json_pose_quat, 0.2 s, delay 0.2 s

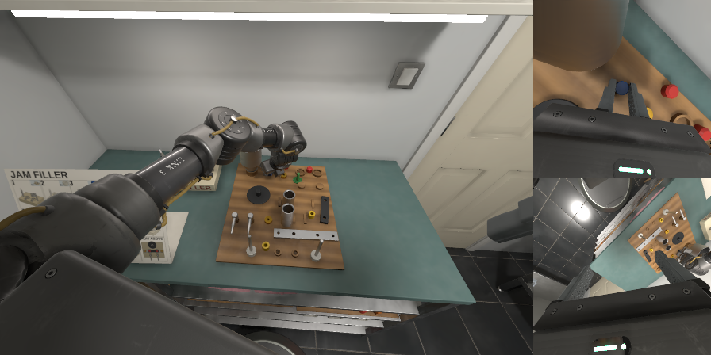R 266 -183 488, 11 16 -98, 20 96 18, 110. L 711 243 30, 33 37 -87, 74 -67 0, 23. Base. Head 21 46. Camera 125 29 649, 64 25 -72, 36 -93 0
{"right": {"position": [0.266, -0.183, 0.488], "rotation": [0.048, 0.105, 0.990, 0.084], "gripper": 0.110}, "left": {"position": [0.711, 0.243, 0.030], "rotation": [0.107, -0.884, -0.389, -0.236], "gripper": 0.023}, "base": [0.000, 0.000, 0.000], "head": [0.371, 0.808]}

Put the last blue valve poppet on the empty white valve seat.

{"left": {"position": [0.711, 0.242, 0.070], "rotation": [0.106, -0.884, -0.389, -0.236], "gripper": 0.014}, "head": [0.369, 0.807]}
